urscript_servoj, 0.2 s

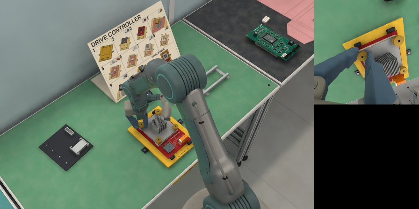R joints 5 37 108 -9 38 -143, 544 -70 50, -5 -9 -99, -57 -81 10, 22. Torso joints 175. Base. Camera -120 407 1273, 46 -38 -80, -63 -78 1
servoj([0.0909, 0.6469, 1.8764, -0.1502, 0.6633, -2.4964])
rq_move(192)
set_torso([0.175])
set_base([0.000, 0.000, 0.0000])

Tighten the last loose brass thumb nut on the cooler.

servoj([0.1010, 0.6541, 1.8613, -0.0859, 0.7005, -2.0621])
rq_move(255)
set_base([0.000, 0.000, 0.0001])
